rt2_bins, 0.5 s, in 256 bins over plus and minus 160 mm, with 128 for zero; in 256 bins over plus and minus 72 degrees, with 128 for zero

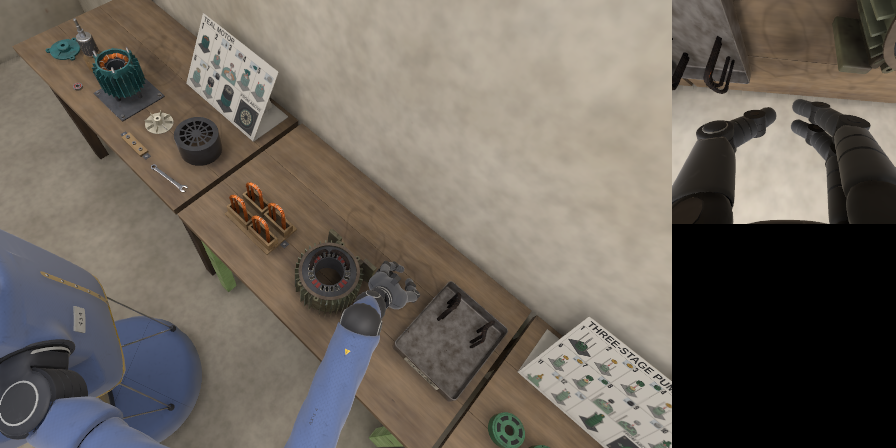R 974 -316 213, 69 25 -68, -35 94 -1, 20, tips 0 -22 177, 15 20 178, -15 21 178. Base. Camera 515 -570 1360, 28 38 -88, 88 -46 8

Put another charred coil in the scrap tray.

0 61 193 139 128 128 134 222 128 128 128 128 128 128 128 128 128 128 128 128
